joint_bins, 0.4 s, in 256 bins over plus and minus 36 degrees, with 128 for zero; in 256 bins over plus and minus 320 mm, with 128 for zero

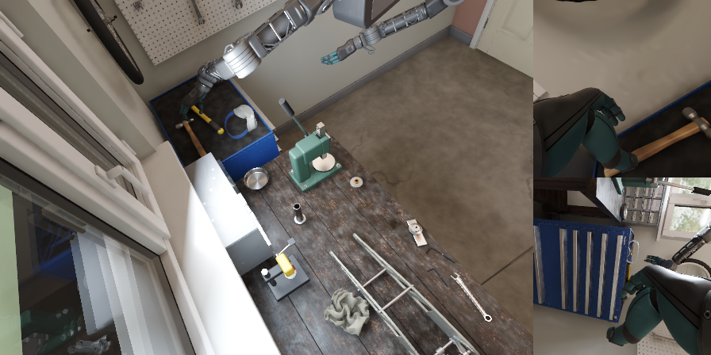R joints -44 21 -29 112 -76 12 -3, 233 -25 159, 86 15 -49, -13 99 8, 66, tips 17 15 125, 21 86 125, 4 106 126, -13 107 121. L joints 33 80 -66 85 24 -68 115, 434 713 259, 5 27 -96, -16 -95 -28, 58, tips 15 -10 124, 21 -84 126, 4 -83 125, -13 -84 121. Torso joints 742. Base. Camera -682 1013 1243, 50 -24 -83, -68 -71 -20

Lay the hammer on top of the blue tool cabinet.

128 128 128 128 128 128 128 176 128 128 128 128 128 128 128 128 128 128 128 128 130 132 131 143 126 113 129 155 128 128 128 128 128 128 128 128 128 128 128 128 128 128 128 128
